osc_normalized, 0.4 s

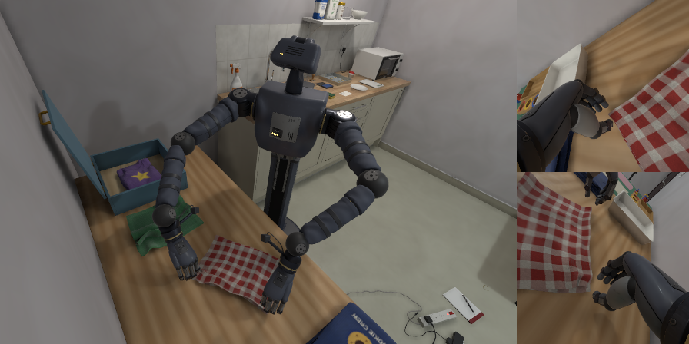R 679 -154 863, 1 0 -100, 47 88 0, 23, tips 16 28 124, 21 66 126, 4 66 125, -12 66 121, -27 68 109. L 681 143 863, 1 0 -100, -98 21 -1, 23, tips 15 -28 124, 21 -66 126, 4 -66 125, -12 -66 122, -27 -68 109. Base. Camera 1068 160 1690, -76 -20 -62, -32 94 9

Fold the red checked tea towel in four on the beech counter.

[-0.014, 0.007, 0.053, 0.005, 0.012, 0.001, 0.52, 0.000, 0.000, 0.000, 0.000, 0.000, 0.000, 0.000, 0.000, 0.000, 0.000, 0.000, 0.000, 0.000, 0.000, 0.000, -0.017, 0.010, 0.054, 0.008, 0.009, 0.000, 0.51, 0.000, 0.000, 0.000, 0.000, 0.000, 0.000, 0.000, 0.000, 0.000, 0.000, 0.000, 0.000, 0.000, 0.000, 0.000, 0.000, 0.000, 0.000]
